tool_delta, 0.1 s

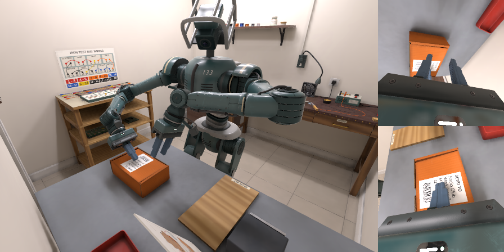R -229 457 638, 58 64 -50, -66 0 -76, 0. L -108 373 552, -40 91 -13, -55 -35 -76, 40. Base. Camera 551, 0 44 90, 100 0 0

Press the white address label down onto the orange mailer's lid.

R489497509500500500501 L546528480509498499500 B500500500
